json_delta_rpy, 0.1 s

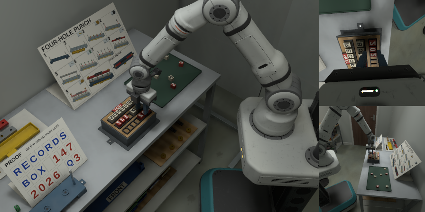R 549 -64 865, 1 -1 -100, -82 57 -1, 30. Base. Camera 440 863 1948, 3 -66 -75, -100 -5 1

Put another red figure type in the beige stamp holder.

{"arm": {"position": {"x": -9.0, "y": -23.3, "z": 0.8}, "rotation": {"roll": 0.0, "pitch": 0.0, "yaw": 1.9}}}
